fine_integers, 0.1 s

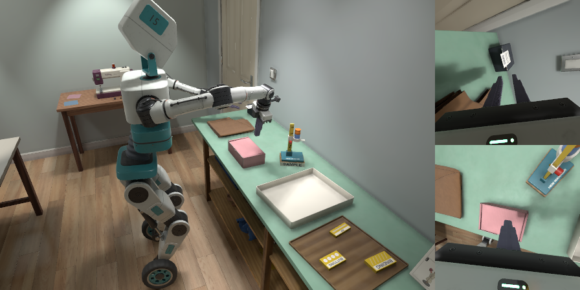R 580 -103 167, -4 26 -97, 15 -95 -26, 0. L 635 445 111, 92 2 -39, 39 -4 92, 28. Base. Camera 87 -1450 896, 18 85 -49, 98 -21 -2
57957,-10300,16698,-28692,-2248,311,0,63468,44496,11077,15262,14832,10333,2800,0,0,0

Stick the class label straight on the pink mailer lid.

57960,-10314,16707,-28691,-2246,316,0,65430,47479,10062,14166,15552,10879,2800,-3,3,2
